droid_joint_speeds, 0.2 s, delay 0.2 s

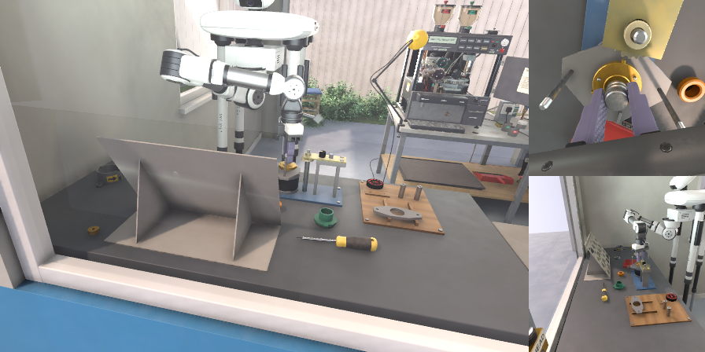R joints 31 110 -83 131 -70 83 163, 521 212 123, 0 0 -100, 90 44 0, 24. Torso joints 624. Base. Camera 1501 337 517, -89 -18 -43, -22 97 4

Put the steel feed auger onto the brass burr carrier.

[-0.04, -0.07, 0.02, -0.02, -0.03, 0.10, -0.60, 0.64, 0.000, 0.000, 0.000, 0.00]
